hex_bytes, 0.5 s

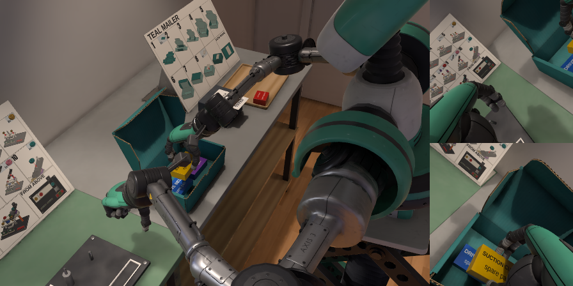R -94 781 853, 1 100 1, -89 0 46, 39, tips 16 18 124, 23 71 125, 7 72 125, -10 43 56, -22 42 51. L -191 750 637, 1 100 1, 74 0 -67, 56, tips 15 -12 125, 23 -83 125, 6 -82 125, -9 -40 65, -22 -39 59. Base. Camera 1635, -1 64 77, 100 1 0

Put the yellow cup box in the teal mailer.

8608C8AD1800800800BF77EC7FF8018008008008008008008008008008008008008008008008008008006A5800800800800800800800800800800800800800800800800800800
